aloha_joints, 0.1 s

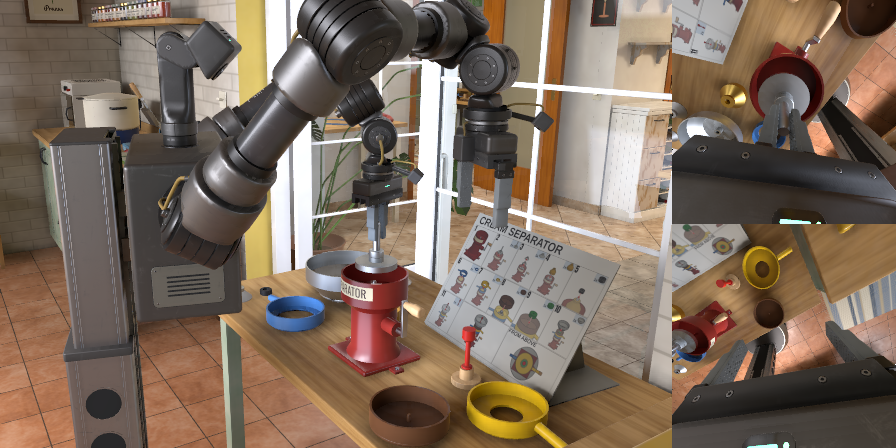R joints 152 31 -137 95 -81 49 136, 485 -345 425, 0 0 -100, 0 -100 0, 110. L joints 127 4 -107 107 -65 31 138, 440 25 279, 0 0 -100, -84 -55 0, 15. Torso joints 675. Base. Camera 28 -1229 678, 24 93 -28, 97 -25 0
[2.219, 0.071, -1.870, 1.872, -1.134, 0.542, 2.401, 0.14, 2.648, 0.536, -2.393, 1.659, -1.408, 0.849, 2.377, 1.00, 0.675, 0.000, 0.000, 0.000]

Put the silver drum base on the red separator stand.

[2.191, 0.067, -1.875, 1.900, -1.115, 0.499, 2.411, 0.00, 2.649, 0.537, -2.392, 1.661, -1.408, 0.849, 2.378, 1.00, 0.675, 0.000, 0.000, 0.000]
